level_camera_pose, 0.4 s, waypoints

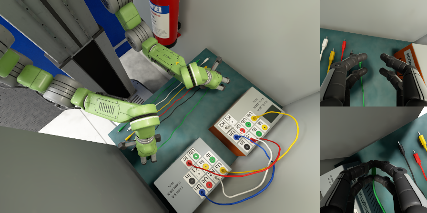R -91 639 -5, -9 91 -41, -31 37 88, 0, tips 18 -4 145, 18 5 145, -18 8 144, -18 -8 144. L 243 657 334, 65 70 29, 61 -26 -75, 27, tips 18 22 147, 18 -21 147, -18 -21 147, -18 22 147. Base. Camera 746, -6 95 30, 100 6 0
R477660249491591459469537588000t500500500i500500500m500500500r500500500 L561664333565570529561474425027t500500500i500500500m500500500r500500500 B500500500

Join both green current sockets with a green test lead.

R478659246497593463481535592000t500535472i500452454m500454459r500546459 L558669337571556542557489418027m500501500
